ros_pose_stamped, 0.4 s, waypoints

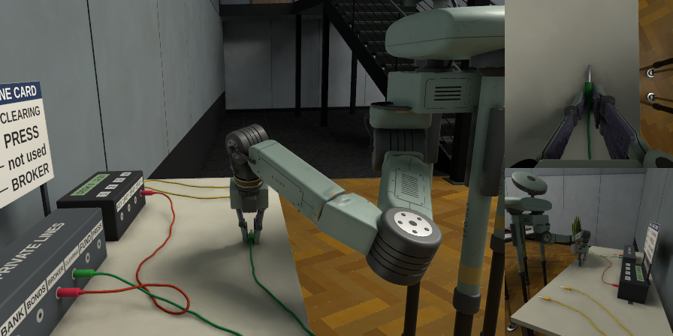R 573 21 24, -1 -31 -95, -100 1 0, 14. Base. Camera 567 922 417, 0 -97 -25, -100 1 -2
pose: {position: {x: 0.5729, y: 0.0208, z: 0.0242}, orientation: {x: 0.695, y: -0.702, z: 0.108, w: 0.112}}
gripper: {position: 0.0139}
base: {forward: 0.0000, left: 0.0000, turn_left: 0.000}

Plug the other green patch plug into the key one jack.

pose: {position: {x: 0.6171, y: 0.0088, z: 0.0721}, orientation: {x: 0.796, y: -0.584, z: 0.127, w: 0.095}}
gripper: {position: 0.0000}
